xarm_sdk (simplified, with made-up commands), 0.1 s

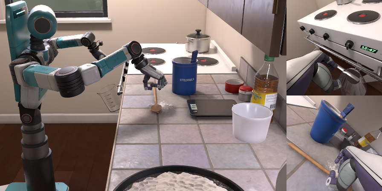R 655 -190 964, 0 0 -100, 100 1 0, 10, tips 18 27 104, 18 68 105, 6 36 87, -9 31 79, -18 33 70. L 353 435 870, 16 -40 -90, -50 -82 27, 34, tips 15 -23 122, 23 -72 123, 6 -72 123, -9 -32 78, -18 -32 70. Camera 619 -1641 1519, -1 93 -37, 100 1 -1
right.set_servo_cartesian([655.2, -189.7, 963.6, -179.9, 0.1, 90.7])
right.set_gripper_position(90)
right.move_thumb(17.6, 27.3, 104.1)
right.move_index(17.6, 68.1, 105.5)
right.move_middle(6.4, 36.3, 86.9)
right.move_ring(-8.6, 31.2, 78.6)
right.move_little(-18.5, 32.5, 70.3)
left.set_servo_cartesian([353.3, 435.3, 870.2, 163.1, -19.2, -25.9])
left.set_gripper_position(313)
left.move_thumb(15.1, -22.8, 122.2)
left.move_index(23.3, -71.9, 123.4)
left.move_middle(6.4, -72.1, 122.9)
left.move_ring(-8.7, -31.6, 77.9)
left.move_little(-18.3, -32.5, 69.7)

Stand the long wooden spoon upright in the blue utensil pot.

right.set_servo_cartesian([655.9, -192.8, 955.1, -179.9, 0.1, 90.7])
right.move_thumb(17.7, 27.3, 104.5)
right.move_index(17.4, 67.9, 105.6)
right.move_middle(6.3, 36.2, 86.5)
right.move_ring(-8.7, 31.0, 78.3)
right.move_little(-17.9, 32.0, 70.9)
left.set_servo_cartesian([353.2, 435.4, 870.2, 163.1, -19.2, -25.9])
left.set_gripper_position(314)
left.move_thumb(15.2, -22.9, 122.2)
left.move_index(23.3, -72.1, 123.4)
left.move_middle(6.4, -72.6, 123.0)
left.move_ring(-8.7, -31.5, 77.5)
left.move_little(-18.0, -32.7, 70.3)
